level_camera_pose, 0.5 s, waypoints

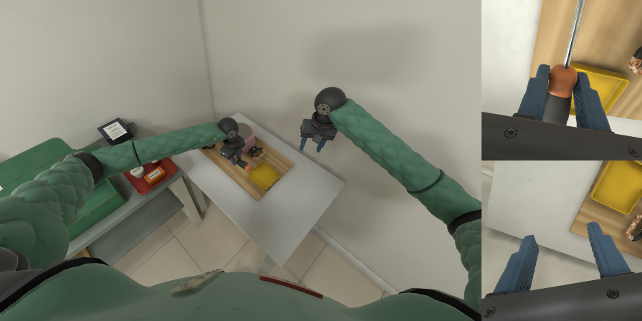R 266 588 488, 0 100 -1, -99 0 16, 52. L -23 774 563, 15 99 -4, 68 -7 73, 26. Base. Head 5 53. Camera 1662, 0 81 59, 100 0 0
R566647372500600499401500516052 L494694391515599496568493573026 B500500500 E500500

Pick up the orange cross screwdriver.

R531645387500600500403500523052 L503687391561577484546481587000
